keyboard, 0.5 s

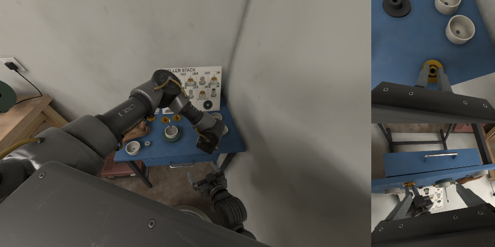R 73 585 210, -34 47 82, -92 0 -38, 110. L 129 631 378, 19 84 51, 94 0 -35, 21. Base. Head 18 50. Camera 1454, 0 77 64, 100 0 0

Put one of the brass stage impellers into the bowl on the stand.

L> a6 r30 w2 x6
